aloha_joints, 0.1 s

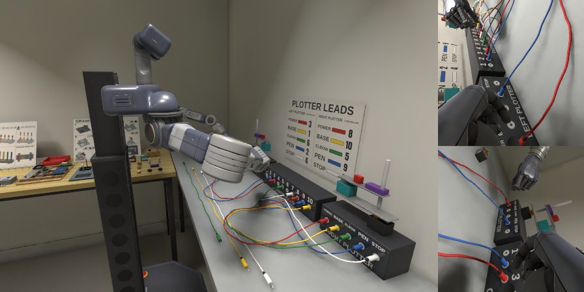R joints 65 86 -111 108 -61 14 100, 488 -124 94, 55 18 -81, 9 96 27, 10, tips 18 29 106, 17 65 107, 7 43 74, -10 40 66, -21 39 59. L joints 74 90 -105 104 107 -32 -81, 499 249 92, 56 11 -82, -9 99 7, 10, tips 17 -29 106, 17 -65 108, 6 -44 74, -10 -40 66, -21 -39 59. Torso joints 527. Base. Camera 42 -918 486, 28 92 -27, 95 -30 -1
[1.299, 1.568, -1.830, 1.820, 1.859, -0.567, -1.409, 0.11, 0.017, -0.029, 0.106, 0.017, -0.065, 0.108, 0.006, -0.044, 0.074, -0.010, -0.040, 0.066, -0.021, -0.039, 0.059, 1.139, 1.502, -1.943, 1.889, -1.065, 0.239, 1.741, 0.11, 0.018, 0.029, 0.106, 0.017, 0.065, 0.107, 0.007, 0.043, 0.074, -0.010, 0.040, 0.066, -0.021, 0.039, 0.059, 0.527, 0.000, 0.000, 0.000]

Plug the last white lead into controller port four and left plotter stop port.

[1.269, 1.715, -1.928, 1.921, 1.654, -0.411, -1.085, 0.10, 0.017, -0.029, 0.106, 0.017, -0.065, 0.107, 0.006, -0.043, 0.074, -0.010, -0.040, 0.066, -0.021, -0.039, 0.059, 1.293, 1.454, -1.949, 1.946, -1.067, 0.219, 1.705, 0.11, 0.018, 0.028, 0.106, 0.018, 0.065, 0.107, 0.007, 0.043, 0.074, -0.010, 0.040, 0.066, -0.021, 0.039, 0.059, 0.525, 0.000, 0.000, 0.000]
